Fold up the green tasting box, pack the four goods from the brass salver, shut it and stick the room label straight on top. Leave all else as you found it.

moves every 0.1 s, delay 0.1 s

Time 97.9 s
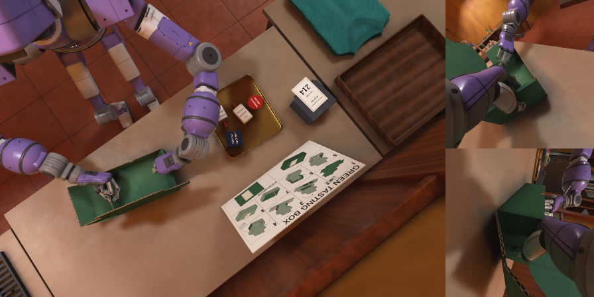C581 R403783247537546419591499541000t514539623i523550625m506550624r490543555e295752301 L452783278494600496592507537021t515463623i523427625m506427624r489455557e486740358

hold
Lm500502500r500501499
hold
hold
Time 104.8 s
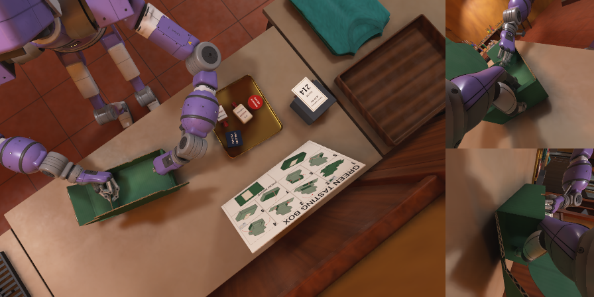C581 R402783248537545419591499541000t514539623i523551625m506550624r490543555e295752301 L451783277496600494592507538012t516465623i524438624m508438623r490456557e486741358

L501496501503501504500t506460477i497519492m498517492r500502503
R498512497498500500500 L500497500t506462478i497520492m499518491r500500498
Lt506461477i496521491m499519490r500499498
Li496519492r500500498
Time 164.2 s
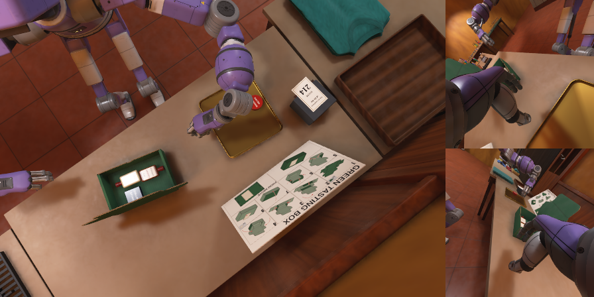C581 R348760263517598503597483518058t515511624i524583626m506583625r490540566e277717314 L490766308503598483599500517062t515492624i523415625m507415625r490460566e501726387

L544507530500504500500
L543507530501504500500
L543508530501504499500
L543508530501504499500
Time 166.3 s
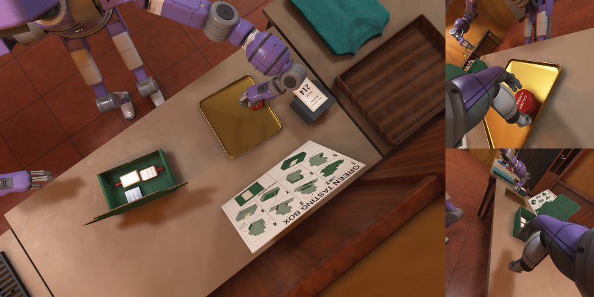C581 R348760263517598503597483518058t515511624i524583626m506583625r490540566e277717314 L533788338500599483600501503069t515495624i523412625m507411625r490460566e500726383

hold
Lt502502500
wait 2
Lt501494500i500505500m500506500
L501501500t501488500i500511500m500511500
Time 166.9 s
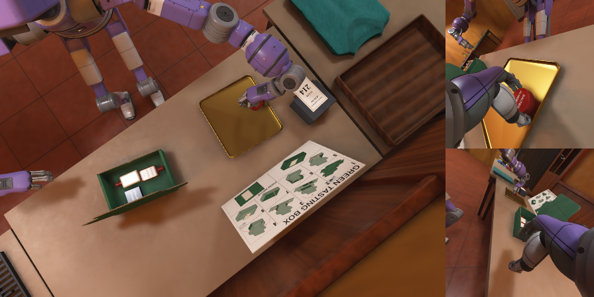C581 R348760263517598503597483518058t515511624i524583626m506583625r490540566e277717314 L533789338500599483600500503067t514494624i523412625m507412625r490460566e500727383

Li500511500m500511500
Lt500496500i500502500m500501500
Lt501490499i500503500m500503499r500500497
L501499500t501483497i500506499m500506498
L501492500t501483498r500500497
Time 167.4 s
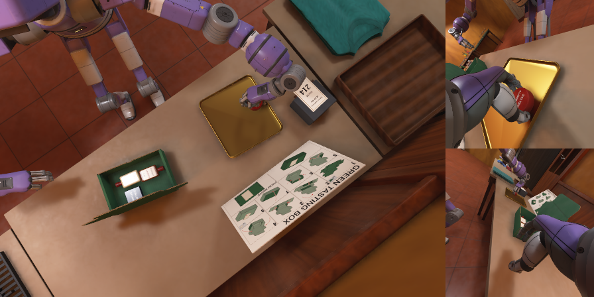C581 R348760263517598503597483518058t515511624i524583626m506583625r490540566e277717314 L533789338500599483600500503053t515487624i523419626m507419625r490460565e500727382

L500481500t501483498i499510499m499510498r500500497e505491513
L497469498e507487518
L493462494500499500500r500500497
L482468484500498500500t501482497r500499497
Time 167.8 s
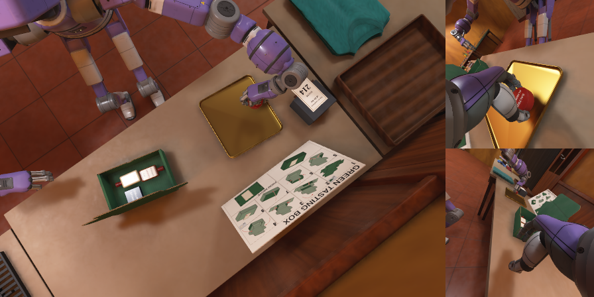C581 R348760263517598503597483518058t515511624i524583626m506583625r490540566e277717314 L533782338501599483600500503051t515485624i524419625m506420625r490460561e502723386

L470479475500497500500
L463486469500496500500r500499498
L461489468499495501500
L460491468499495501500r500499498
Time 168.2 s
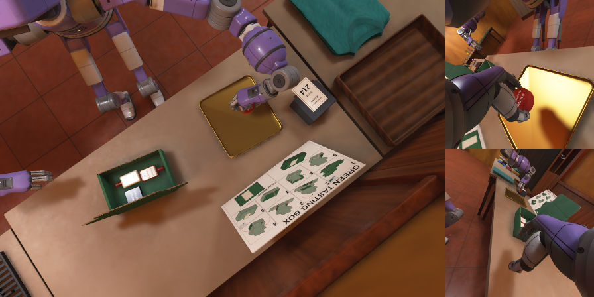C581 R348760263517599503597483518058t515511624i524583626m506583625r490540566e277717314 L521771328502599484600499507051t515485624i524419625m506420625r490459558e503722392

L461492468499496501500e499502493
L460493466500496501500
L460493467500496500500
L459494467499496500500
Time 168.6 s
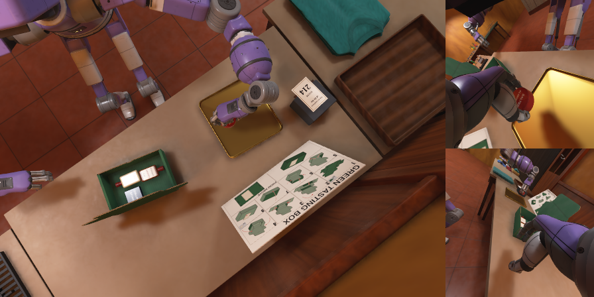C581 R348760263517599503597483518058t515511624i524583626m506583625r490540566e277717314 L504768314503599484599500514051t515485624i524419625m506420625r490458556e502723389

L460494468499496501500
L461494468500495501500
L459493467500495500500
L460492468499495500500e492503476
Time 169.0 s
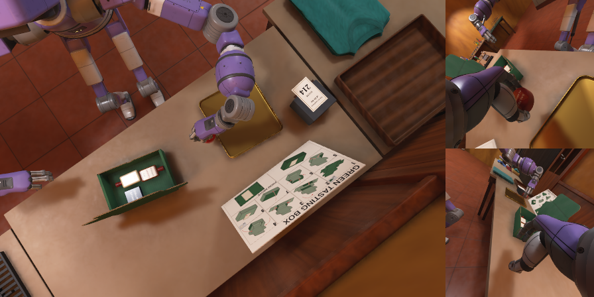C581 R348760263517599503597483518058t515511624i524583626m506583625r490540566e277717314 L487765300503599484598500521051t515485624i524419625m506420625r490458556e499727380

L459493468499495500500e491501474
L460494469500495500500e489501472
L458496468500495500500e486503470
L459498468499496500500e484503469
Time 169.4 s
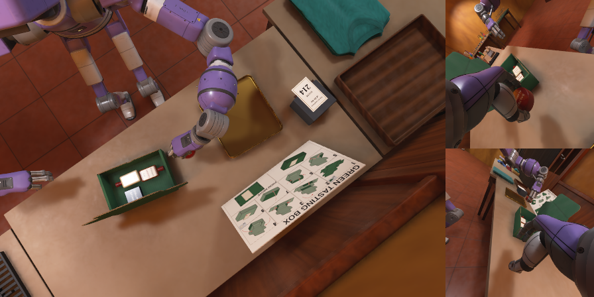C581 R348760263517599503597483518058t515511624i524583626m506583625r490540566e277717314 L469762286505599484596500528051t515485624i524419625m506420625r490458556e495728369

L459500467499496500500
L460503469500496500500
L460505468500496500500
L460507468499497500500
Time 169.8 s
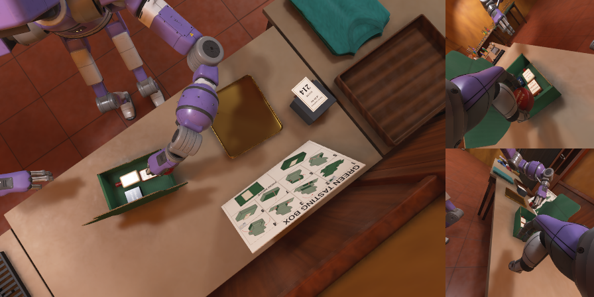C581 R348760263517599503597483518058t515511624i524583626m506583625r490540566e277717314 L451762272506599484594500534051t515485624i524419625m506420625r490458556e487729355

L463507470499497500500
L476505481t500482497m501508498r500499500
L492501494
hold
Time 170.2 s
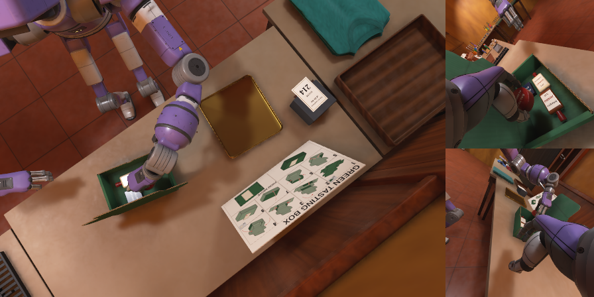C581 R348760263517599503597483518058t515511624i524583626m506583625r490540566e277717314 L437765261507599485593499538051t515485624i524419625m506420625r490458556e476730343

hold
hold
hold
L503516496
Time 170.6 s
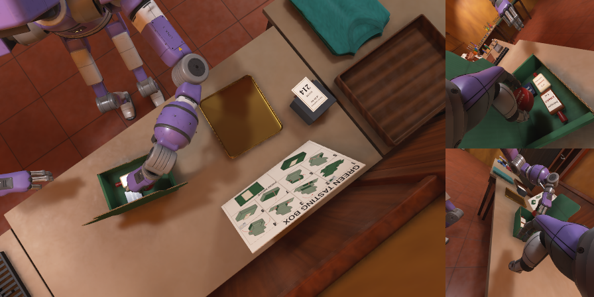C581 R348760263517598503597483518058t515511624i524583626m506583625r490540566e277717314 L437765261507599484593500538051t514485624i524419625m507420625r490457556e476730344

L506531491
L506537490
L505534492t503482497e492508498
L503533496
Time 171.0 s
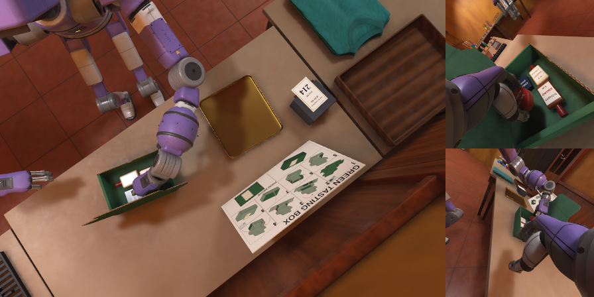C581 R348760263517599503597483518058t515511624i524583626m506583625r490540566e277717314 L439777257507599485593500538051t514485624i524419625m507420625r490457556e473733343

L502528498
L500522500
L500516501
L501508500
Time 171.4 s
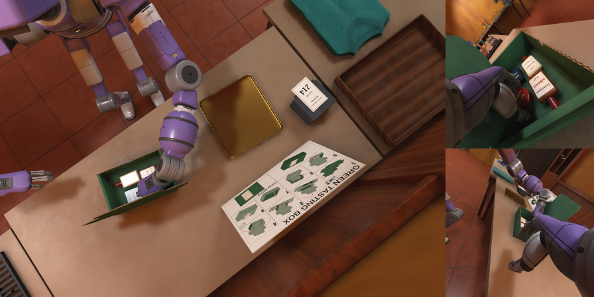C581 R348760263517599503597483518058t515511624i524583626m506583625r490540566e277717314 L439788257507599484593500538051t515485624i524419625m507420625r490457556e470737342

L500503500
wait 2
Lt501486498i499507499m500506499
Lt500495500i500502500m500502500
Lt500501500i500499500m500499500
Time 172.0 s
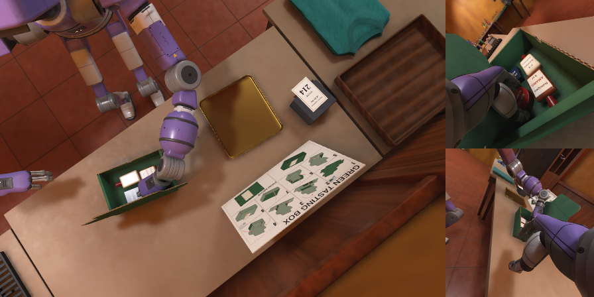C581 R348760263517598503597483518058t515511624i524583626m506583625r490540566e277717314 L439789257507599484593500538051t515485624i524419625m507420625r490457556e470738343

Lt500501500i500499500m500499500
Lt500501500i500498500m500498500
Lt500502500i500497500m500498500
Lt500504500i500495500m500495500
